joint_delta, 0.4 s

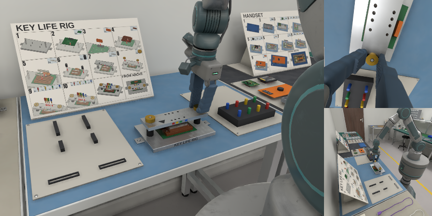R joints 0 35 112 4 29 67, 557 11 65, 8 4 -100, 94 33 9, 26. Torso joints 172. Base. Camera -105 198 396, 88 -11 -45, -12 -99 2

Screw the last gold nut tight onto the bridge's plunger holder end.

R492500502427495933490 B500500500
